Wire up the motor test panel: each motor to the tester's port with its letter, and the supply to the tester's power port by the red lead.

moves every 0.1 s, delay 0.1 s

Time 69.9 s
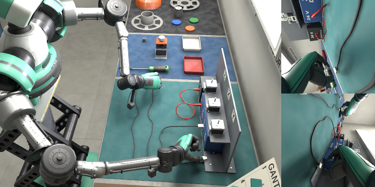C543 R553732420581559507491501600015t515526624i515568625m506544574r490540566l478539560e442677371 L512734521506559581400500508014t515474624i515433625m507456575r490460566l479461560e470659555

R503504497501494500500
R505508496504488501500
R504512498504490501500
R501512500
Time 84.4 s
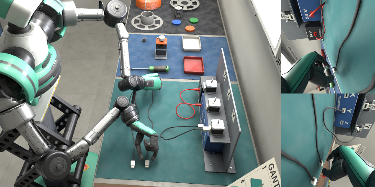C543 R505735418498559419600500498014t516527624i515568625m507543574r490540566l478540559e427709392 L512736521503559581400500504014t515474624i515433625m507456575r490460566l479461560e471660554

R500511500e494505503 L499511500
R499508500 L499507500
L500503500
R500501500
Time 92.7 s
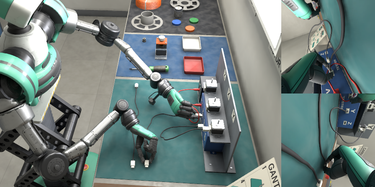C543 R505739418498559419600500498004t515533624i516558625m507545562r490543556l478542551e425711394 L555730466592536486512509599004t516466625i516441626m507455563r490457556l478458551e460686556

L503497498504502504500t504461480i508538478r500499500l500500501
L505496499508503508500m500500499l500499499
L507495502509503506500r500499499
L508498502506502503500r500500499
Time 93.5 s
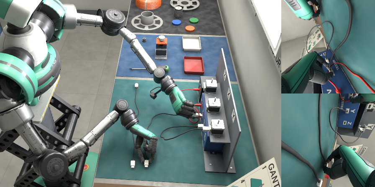C543 R505739418499559419600500498004t515533624i516558625m507545562r490543556l478542551e425711394 L555729466588544486516499599002t517465624i516441626m507456563r490457556l478458551e468671555

hold
L506499499501497500500
L506499499502495500500
L508499499504497500500
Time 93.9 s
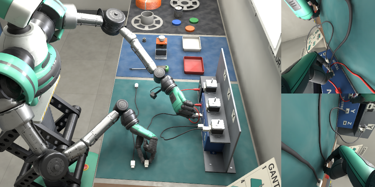C543 R505739418499559419600500498004t515533624i516558625m507545562r490543556l478542551e425711394 L555729466589545488514498599002t517465624i516441626m507456563r490457556l478458551e469668554

L510499500506499500500
L511498501506501499500
L512499502506502499500
L512499502504501499500
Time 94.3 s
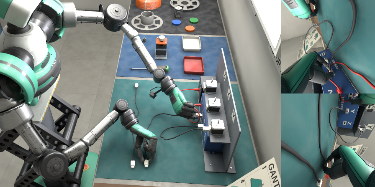C543 R504739418499559419600500498004t515533624i516558625m507545562r490543556l478542551e425711394 L555729466588546491515491599002t519465624i516441626m507456563r490457556l478458551e471662551

hold
L511500501
hold
hold
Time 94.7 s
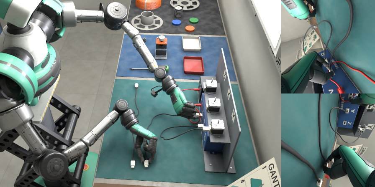C543 R504739418499559419600500498004t515533624i516558625m507545562r490543556l478542551e425711394 L556729466588546491516489598001t520464624i516441626m507456563r490457556l478458551e472661550

L511500502502500499500
L512500503504501499500
L513499503504502499500
Rt503515495 L511499502503501499500
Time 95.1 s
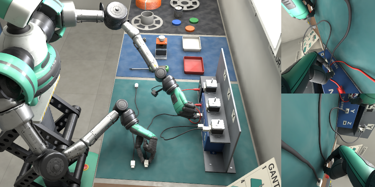C543 R504739418499559419600500498004t515533624i516558625m507545562r490543556l478542551e425711394 L557729466588546491517486598001t520464624i516441626m507456563r490457556l478458551e472660549

L511499502502500499500
hold
hold
L507500502
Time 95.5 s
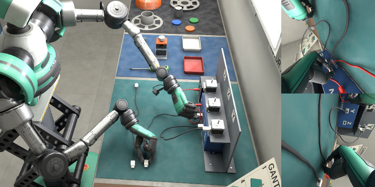C543 R504739418499559419600500498004t516533624i516558625m507545562r490543556l478542551e425711394 L557729466588546490519484597001t520464624i516441626m507456563r490457556l478458551e473658548

L504500502
L501500501500500500500
L498499501
hold
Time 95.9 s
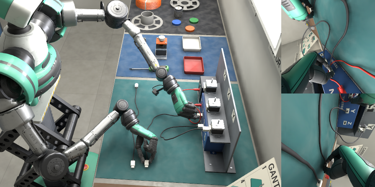C543 R505739418498559419600500498004t516533624i516558625m507545562r490543556l478542551e425711394 L557729466588546490519484597001t520464624i516441626m507456563r490457556l478458551e473658549

L499500500
hold
hold
L498499500m500499499
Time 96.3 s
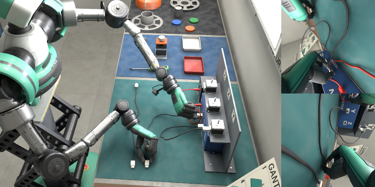C543 R505739418498559419600500498004t516533624i516558625m507545562r490543556l478542551e425711394 L557729466588546490519484597001t520464624i516441626m507456563r490457556l478458551e473658549

Lt499472487i506529486m499500502r500501501l501501501
L497499500t497493497i502509496m500503504r500502505l501502505
L496499501t496507500i500494500m499501509r500501506l500501505
L496499501t495509500i499492500m500500508r500501504l500501504
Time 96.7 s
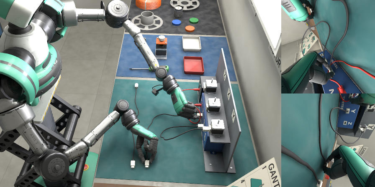C543 R505739418498559419600500498004t516533624i516558625m507545562r490543556l478542551e425711394 L556729466588546491519484597004t518467624i516439625m506457568r490459561l479460555e473657549

L495499501t496509500i499492500r500500502
L493497501t497507500i499496500r500500502l500500502
L488494502t499505500i500499500m500500502l500500502
L477489506499496500500r500500502e498477511
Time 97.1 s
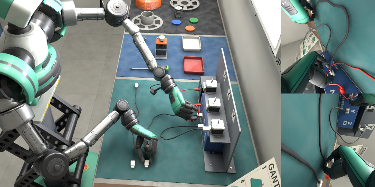C543 R505739418498559419600500498004t516533624i516558625m507545562r490543556l478542551e425711394 L553728466588546490519484597016t514475624i515432625m507456573r490459563l478460558e472656550

L466486511498492500500t500501500e496469514
L464487513498487500500t501498500i500501500r500501501l501501501e496472511
L469490514498483500500t502492499i501508498m500500499e496485510
L473495514498481501500t502482496i502518495m500500497r500500498l500500498e497498508
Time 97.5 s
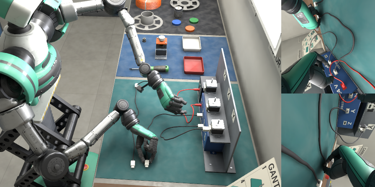C543 R505739418498559419600500498004t516533624i516558625m507545562r490543556l478542551e425711394 L541723471589546501506486599016t514475624i515433626m506457575r490459565l479461559e471646555

L476495514497481501500t500500501i499498500m499500500r500500501l500500501e497502508
L478498515497481500500i499492502m500500501l500500501e499502503
L479498515497481500500
L480498514498480500500t500503500
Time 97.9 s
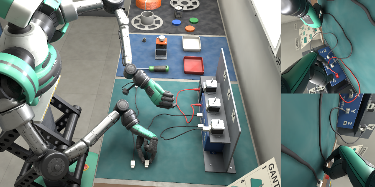C543 R505739418498559419600500498004t516533624i516558625m507545562r490543556l478542551e425711394 L530721479585547526476491597013t515473625i515434625m506456574r490460566l479461560e470646558

L481498514498480500500
L482499514497481500500
L483500515497481500500e502507495
L484500515498480500500e503508493
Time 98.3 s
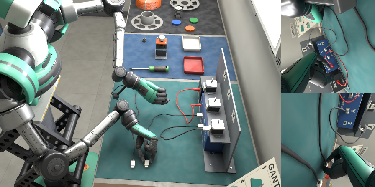C543 R505739418498559419600500498004t516533624i516558625m507545562r490543556l478542551e425711394 L522721486575548546451494587014t515473624i515433625m507456574r490460566l479461560e470649557

L484501515498480500500e503509492
L485502516498481500500e503509492
L485501516497481500500
L485502516497481500500
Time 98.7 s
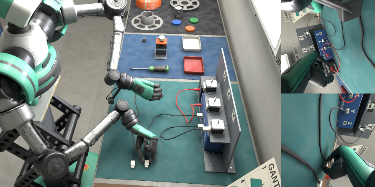C543 R505739418498559419600500498004t515533624i516558625m507545562r490543556l478542551e425711394 L515722493559551563429497570014t515473624i515433625m507456574r490460566l479461560e471653554

L485501516498480500500
L485503517498480500500
L485503518498481500500e501505494
L486504519497481500500e501503496
